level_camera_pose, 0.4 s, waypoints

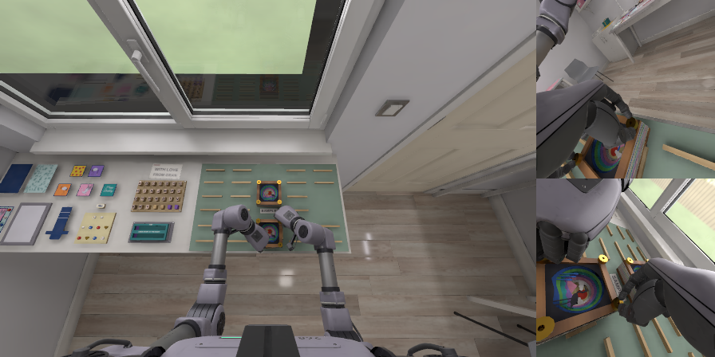R 59 843 123, -3 100 3, -68 -5 73, 0, tips 13 37 122, 21 56 124, 5 44 65, -12 42 58, -28 40 52. L -46 848 20, 3 100 -3, -70 4 72, 6, tips 15 -32 124, 22 -62 125, 5 -44 64, -12 -42 57, -28 -40 51. Base. Head 0 69. Camera 924, 0 93 36, 100 0 0
R515711281497600503432495573000t500500500i500500500m500500500r500500500l500500500 L489712255503600497430504572006t500500500i500500500m500500500r500500500l500500500 B500500500 E500500

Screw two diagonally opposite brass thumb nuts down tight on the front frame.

R515712280497600503432496573004t502494502i500505502m500499504r500498504l500498503 L488712255503600497430504572000t504484495i499516495m500500499r500499499l500501501 E499500
